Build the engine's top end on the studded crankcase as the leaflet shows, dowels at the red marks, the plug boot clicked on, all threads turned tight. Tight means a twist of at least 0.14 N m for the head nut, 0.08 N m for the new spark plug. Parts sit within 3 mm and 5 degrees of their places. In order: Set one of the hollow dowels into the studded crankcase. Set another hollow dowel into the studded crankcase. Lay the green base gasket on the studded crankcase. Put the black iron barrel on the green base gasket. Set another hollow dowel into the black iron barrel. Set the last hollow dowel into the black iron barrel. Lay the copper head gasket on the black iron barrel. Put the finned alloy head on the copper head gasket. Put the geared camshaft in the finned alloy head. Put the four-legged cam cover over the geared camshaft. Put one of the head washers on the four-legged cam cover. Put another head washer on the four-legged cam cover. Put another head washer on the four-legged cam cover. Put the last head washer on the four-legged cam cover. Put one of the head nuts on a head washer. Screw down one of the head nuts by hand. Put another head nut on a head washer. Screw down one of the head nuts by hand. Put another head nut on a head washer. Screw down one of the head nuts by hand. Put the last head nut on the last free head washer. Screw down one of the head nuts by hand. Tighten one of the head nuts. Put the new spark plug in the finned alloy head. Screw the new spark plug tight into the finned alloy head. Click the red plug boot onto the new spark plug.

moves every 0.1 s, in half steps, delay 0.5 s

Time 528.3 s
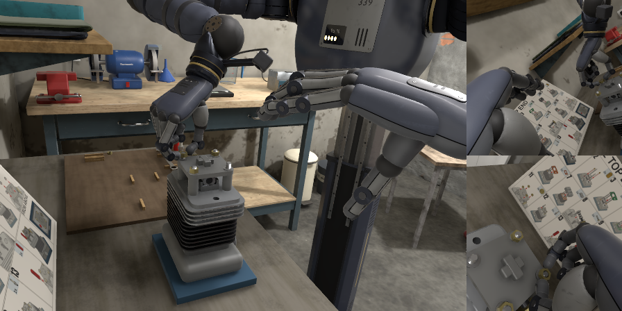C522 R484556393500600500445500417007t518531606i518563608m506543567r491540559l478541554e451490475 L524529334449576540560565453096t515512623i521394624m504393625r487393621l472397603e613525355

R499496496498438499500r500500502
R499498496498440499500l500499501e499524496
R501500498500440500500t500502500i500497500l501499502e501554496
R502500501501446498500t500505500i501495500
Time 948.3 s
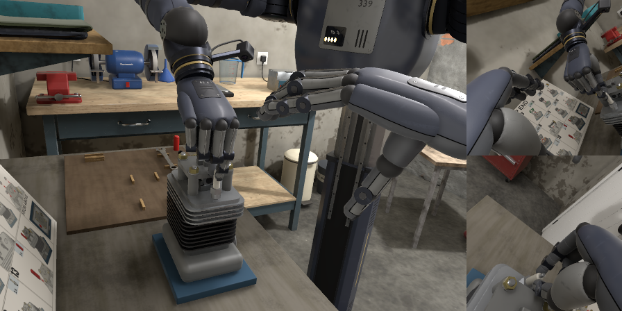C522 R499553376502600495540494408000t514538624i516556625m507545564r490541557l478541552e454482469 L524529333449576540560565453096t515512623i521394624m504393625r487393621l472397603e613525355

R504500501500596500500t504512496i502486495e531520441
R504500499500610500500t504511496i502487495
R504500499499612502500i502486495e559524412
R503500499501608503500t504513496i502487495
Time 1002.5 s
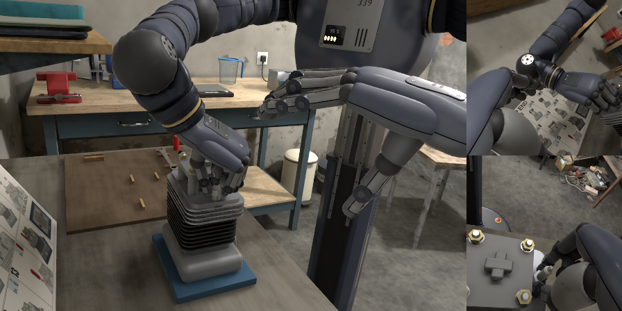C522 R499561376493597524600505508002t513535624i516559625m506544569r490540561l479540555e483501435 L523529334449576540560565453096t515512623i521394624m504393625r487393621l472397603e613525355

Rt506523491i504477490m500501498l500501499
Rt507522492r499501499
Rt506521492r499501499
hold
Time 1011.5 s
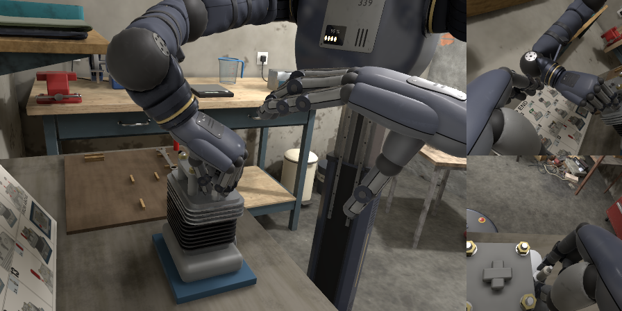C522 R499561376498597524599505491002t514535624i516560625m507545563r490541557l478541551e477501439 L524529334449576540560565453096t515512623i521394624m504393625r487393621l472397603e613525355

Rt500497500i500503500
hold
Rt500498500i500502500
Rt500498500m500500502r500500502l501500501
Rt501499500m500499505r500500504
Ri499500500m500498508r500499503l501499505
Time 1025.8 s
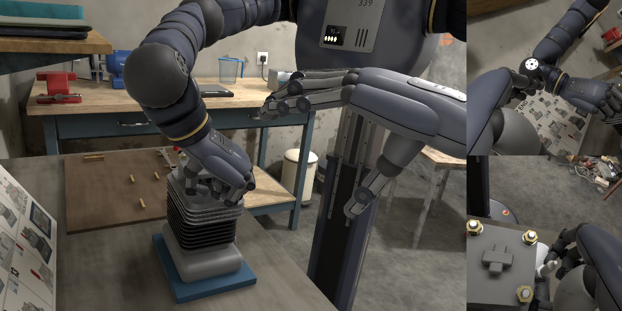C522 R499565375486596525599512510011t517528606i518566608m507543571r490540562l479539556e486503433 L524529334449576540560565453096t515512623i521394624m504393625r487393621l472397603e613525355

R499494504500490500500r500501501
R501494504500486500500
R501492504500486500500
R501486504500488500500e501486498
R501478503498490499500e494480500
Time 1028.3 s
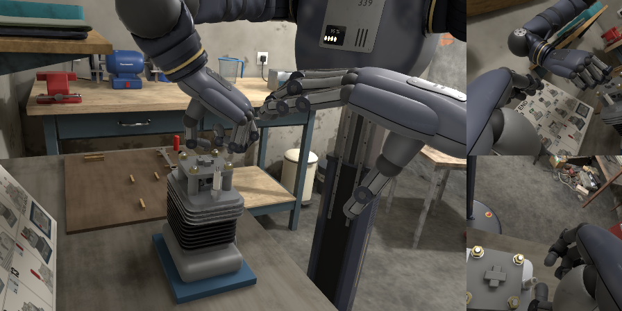C522 R499547376493599513599506508012t517528606i518566608m507543574r490540566l479539559e473495442 L524529334449576540560565453096t515512623i521394624m504393625r487393621l472397603e613525355

Rt500471516i498531513
Rt499471508i500525505
Rt498480500i501513499
Rt498489498i501506499
hold
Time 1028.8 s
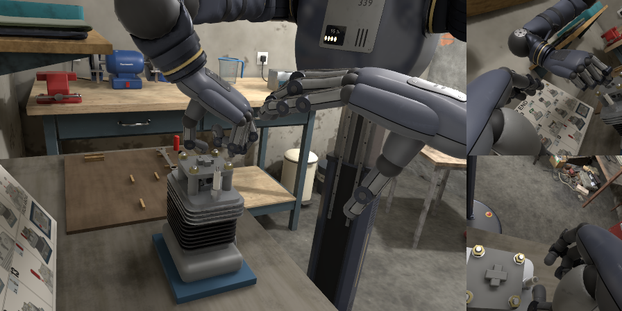C522 R499547376493599513599506508019t518524612i516573616m507543574r490540566l479539559e473495442 L524529334449576540560565453096t515512623i521394624m504393625r487393621l472397603e613525355

hold
hold
hold
R498492518498500499500t500501500
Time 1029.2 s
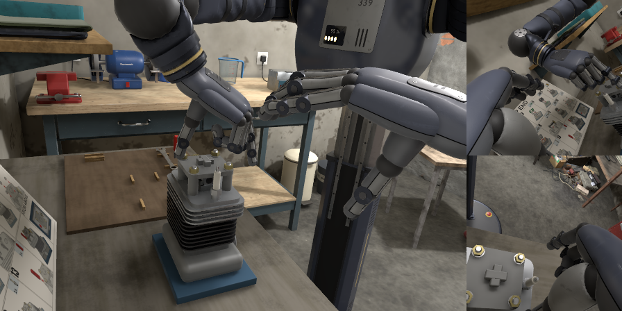C522 R499547376493599513599506508065t517493624i515602625m507543574r490540566l479539559e473495442 L524529334449576540560565453096t515512623i521394624m504393625r487393621l472397603e613525355

R494482538t500503501i500499500e461486538
R489470562498500499500t500509502i500492502
R485462581497500497500t500505501i500497501
R482466597t500508502i500497501
R478478602499498497500t499502500i499504499
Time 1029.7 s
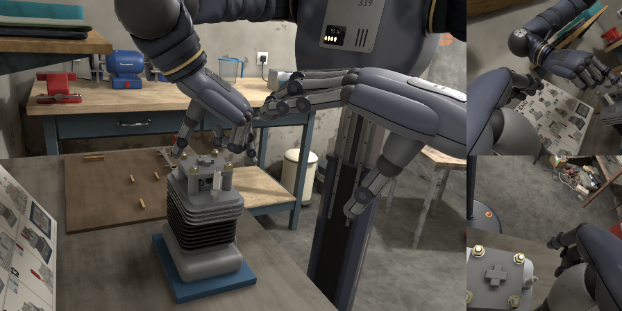C522 R499547376493599513599506508071t515488623i515604624m507543574r490540566l479539559e473495442 L524529334449576540560565453096t515512623i521394624m504393625r487393621l472397603e613525355

R476494604499498497500i499501499e451500602
R476508604499500497500t500501499i500501499e459504605
R473520605t500502499i500499499e468508603
R472528602501500498500t500503500i500497500e475510605
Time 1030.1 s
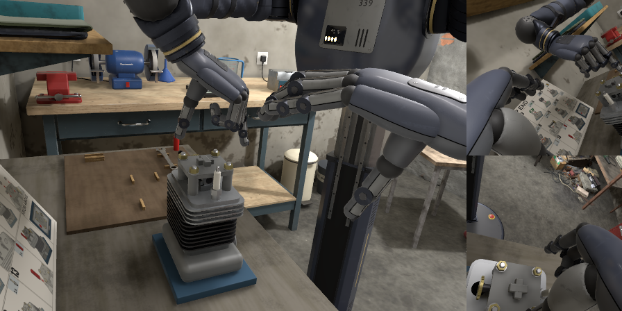C522 R497542388493599511599506508059t516495625i516595627m507543574r490540566l479539559e462492454 L524529333449576540560565453096t515512623i521394624m504393625r487393621l472397603e613525355

R471530600t500504500i500496500
R473532600499498497500t500505500i500496500
R473532600i500496500
R473532599499498497500t500504500i500496500
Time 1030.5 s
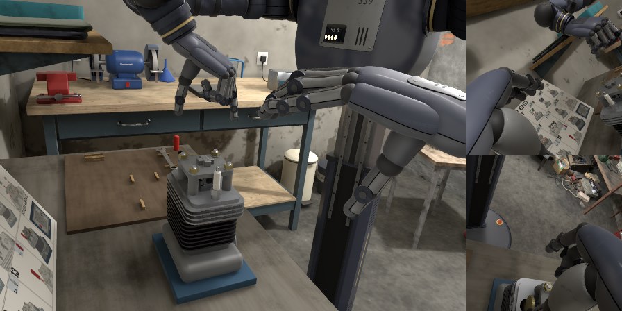C522 R493539408494599508599505509058t515497625i515597626m507543574r490540566l479539559e451492476 L524529333449576540560565453096t515512623i521394624m504393625r487393621l472397603e613525355

R473532599499498497500t500504500i500496500
R471532598497498497500t500504500i500496500
R471532600497498497500t500504500i500496500
R473534600497498497500t500504500i500496500
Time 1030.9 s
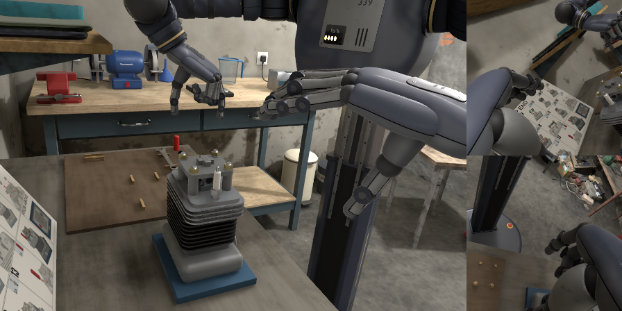C522 R486546433495600507600504509051t515502625i515593626m507543574r490540566l479539559e447494500 L523529334449576540560565453096t515512623i521394624m504393625r487393621l472397603e613525355

R473534599496498499500i500496500
R471534598496498499500t500503500i500496500
R471534598t500503500i500496500
R472534596499500497500t500507500i500495500
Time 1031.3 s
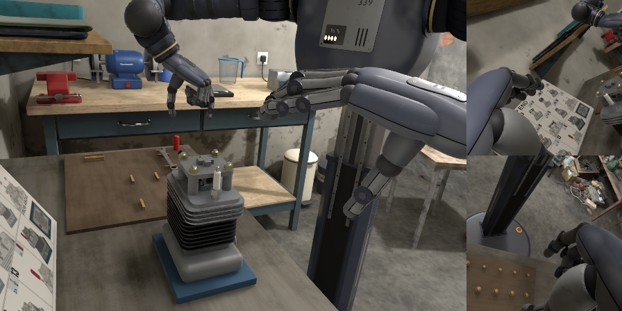C522 R480553455497600505599503510044t515507625i515588626m507543574r490540566l479539559e450495523 L524529334449576540560565453096t515512623i521394624m504393625r487393621l472397603e613525355

R472536596t500503500i500495500
R472538596t500503500i500495500
R470538595500498500500t500503500i500494500
R470538595t500504500i500494500e531484535
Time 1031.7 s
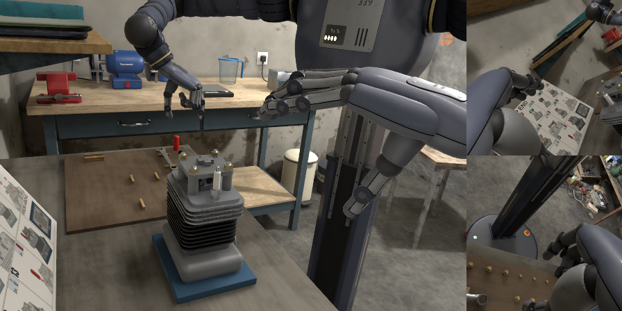C522 R474561476499600501599501511037t515511625i515583626m507543574r490540566l479539559e459491544 L524529334449576540560565453096t515512623i521394624m504393625r487393621l472397603e613525355

R471538594t500504500i500495500e528488530
R472538590t500504500i500496500e519490519
R477540574t500504500e510494509
R484542558i500496499
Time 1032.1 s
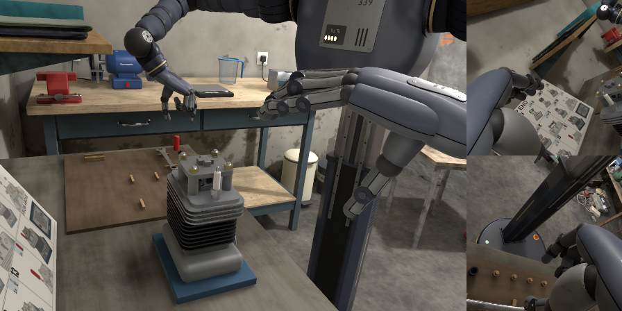C522 R468569498500600500599500511029t515516625i515577626m507543574r490540566l479539559e468486556 L524529334449576540560565453096t515512623i521394624m504393625r487393621l472397603e613525355

R490540532t500510498i501489497m500500499r500500499l500500499
R496534511t500502500i500501500m500500501r500500501l500500501
R499520502r500500501l500500501
hold
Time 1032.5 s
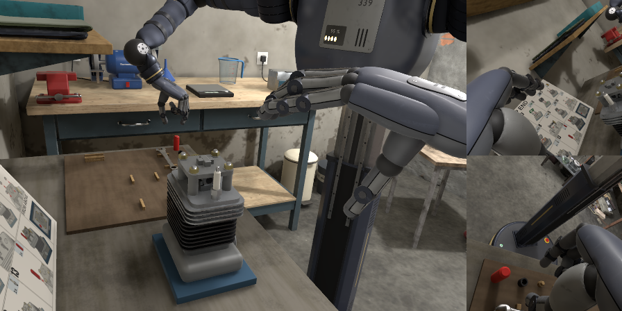C522 R462577518500600500599500512022t515520625i515571626m507543574r490540566l479539559e474482562 L524529334449576540560565453096t515512623i521394624m504393625r487393621l472397603e613525355

hold
hold
R501500498
hold
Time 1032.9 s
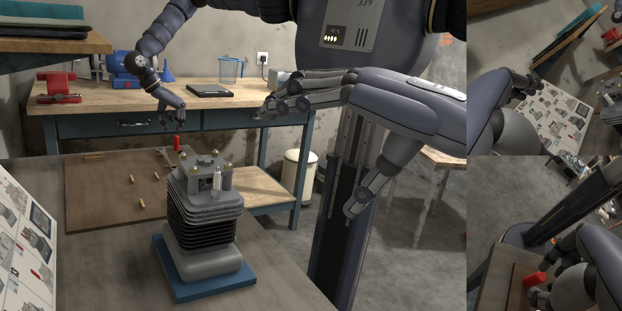C522 R460586526500600500599500512011t515527624i516563624m507543573r490540565l478539559e472483561 L523529334449576540560565453096t515512623i521394624m504393625r487393621l472397603e613525355

R501500496
hold
hold
hold
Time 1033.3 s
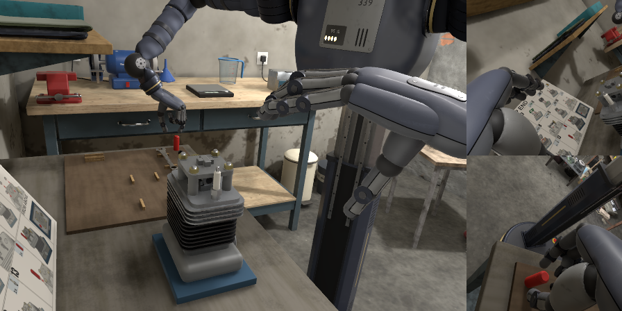C522 R460587527500600500599500512017t515525625i515570625m507543575r490540566l478539560e472484561 L524529334449576540560565453096t515512623i521394624m504393625r487393621l472397603e613525355

R508510494
R514522488
R514526488
R511522491
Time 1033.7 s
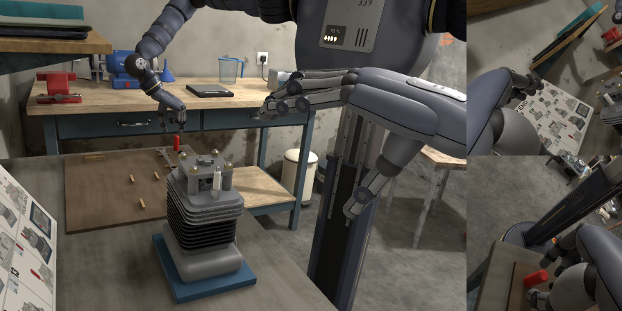C522 R460587526500600500599500512017t515525625i515570625m507543575r490540566l478539560e472484561 L524529334449576540560565453096t515512623i521394624m504393625r487393621l472397603e613525355

R508512496
hold
hold
Rt500505500i500496500
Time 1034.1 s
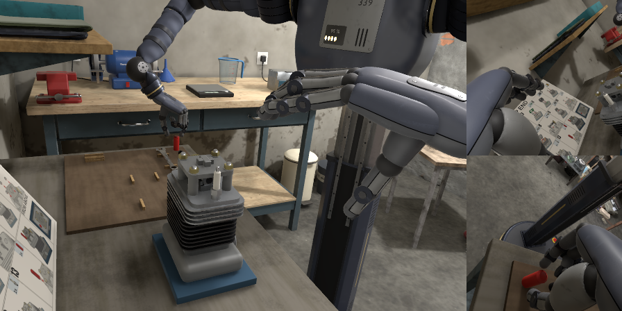C522 R462590524500600500599500512017t515525625i515570625m507543575r490540566l478539560e471485559 L524529334449576540560565453096t515512623i521394624m504393625r487393621l472397603e613525355

Rt500506500i500495500
Rt500506500i500495500
Rt500505500i500495500
Rt500505500i500495500
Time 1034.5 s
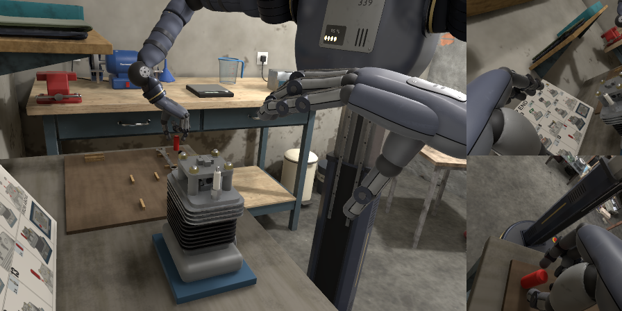C522 R463592524500600500599500512017t515525625i515570625m507543575r490540566l478539560e469486558 L524529334449576540560565453096t515512623i521394624m504393625r487393621l472397603e613525355

Rt499505500i500494500
Rt500503499i500496499
Rt501511496i502488496m500500498r500500498l501500498
Rt502519493i503481493m500500497r500500497
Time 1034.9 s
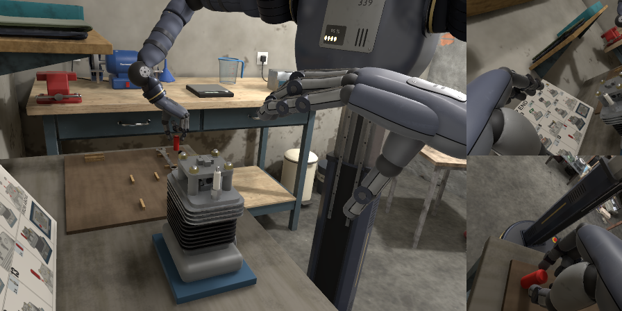C522 R463592523500600500599500512009t515530625i515565626m507543575r490540566l478539560e469486558 L524529334449576540560565453096t515512623i521394624m504393625r487393621l472397603e613525355

Rt503522492i504480492m500500497l501500497
Ri504479492m500500497r500500497
Rm500500497r500500497l501500497
Rm500500497r500500497
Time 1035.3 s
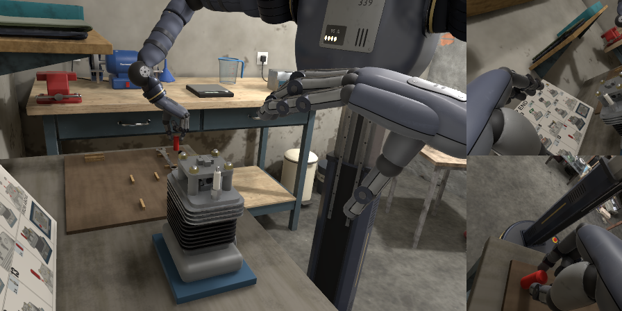C522 R463592524500600500599500512005t515532625i515562626m507543575r490540566l478539560e470486558 L524529334449576540560565453096t515512623i521394624m504393625r487393621l472397603e613525355

Rt504521492m500500497r500500497l500500498
Rm500500497r500500497l500500498
hold
Rt505521492m500500497r500501497l500501498
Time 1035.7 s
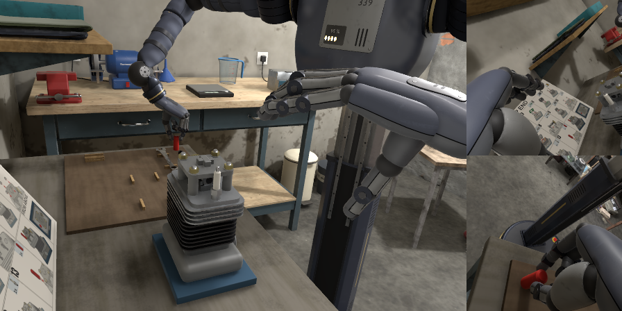C522 R463592524500600500599500512003t514534624i517561626m507543571r490540563l479539557e469486558 L524529334449576540560565453096t515512623i521394624m504393625r487393621l472397603e613525355

hold
R499500502
Rt505521492m500501498r499501499l500501499
hold
hold
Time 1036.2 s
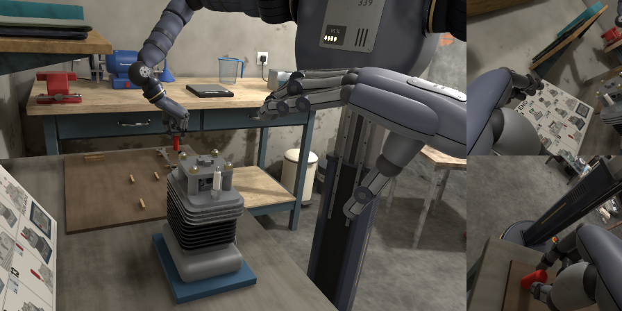C522 R463592524500600500599500512003t514534624i518561626m507543567r491540559l479539554e469486558 L524529334449576540560565453096t515512623i521394624m504393625r487393621l472397603e613525355

R500484500t505521492m500501499r500502499l500501499
R501468496
R505464483
R511464466
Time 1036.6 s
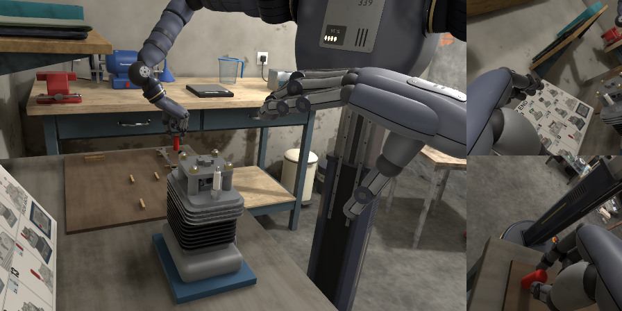C522 R463592524500600500599500512003t515534624i518561626m507544564r490541557l479541552e469486558 L524529334449576540560565453096t515512623i521394624m504393625r487393621l472397603e613525355

R515460444
R518458424
R521456412500498500500
R524454411t506521492
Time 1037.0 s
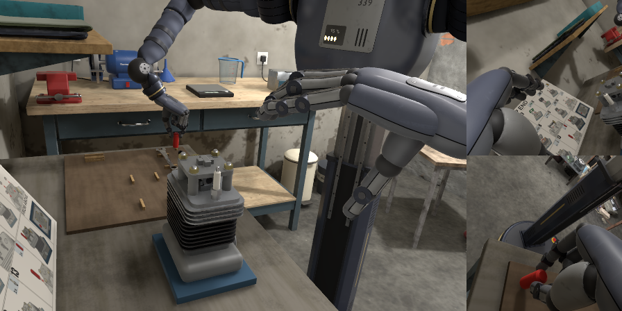C522 R463589523500600500599500512004t515534624i518561626m507545562r490543556l478542551e471484560 L523529334449576540560565453096t515512623i521394624m504393625r487393621l472397603e613525355

R524452409500498500500
R524452409
R524454409499496497500
R524456409499496497500
